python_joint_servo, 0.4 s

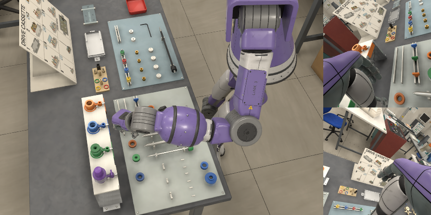R joints 120 24 -78 123 -100 102 -84, 355 3 480, 0 0 -100, 100 0 0, 96, tips 15 -12 123, 21 106 124, 4 106 125, -13 107 122. L joints 2 38 13 103 62 -73 -40, 372 346 118, 0 0 -100, -80 59 0, 39, tips 15 -19 124, 24 -73 125, 7 -74 126, -10 -40 66. Torso joints 533. Base. Camera 191 944 1141, 6 -57 -82, -99 -11 0
right.servo_j([2.087, 0.427, -1.359, 2.148, -1.744, 1.786, -1.467])
right.gripper.move(0.096)
right.move_thumb(0.015, -0.012, 0.123)
right.move_index(0.021, 0.106, 0.124)
right.move_middle(0.004, 0.106, 0.125)
right.move_ring(-0.013, 0.107, 0.122)
left.servo_j([0.043, 0.656, 0.235, 1.794, 1.089, -1.270, -0.703])
left.gripper.move(0.039)
left.move_thumb(0.015, -0.019, 0.124)
left.move_index(0.024, -0.073, 0.125)
left.move_middle(0.007, -0.074, 0.126)
left.move_ring(-0.010, -0.040, 0.066)
torso.move(0.533)
base.move(0.000, 0.000, 0.000)

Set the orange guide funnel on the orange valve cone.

right.servo_j([2.085, 0.427, -1.361, 2.148, -1.745, 1.785, -1.467])
left.servo_j([0.049, 0.583, 0.149, 1.594, 1.091, -1.136, -0.923])
left.gripper.move(0.040)
left.move_ring(-0.010, -0.041, 0.066)
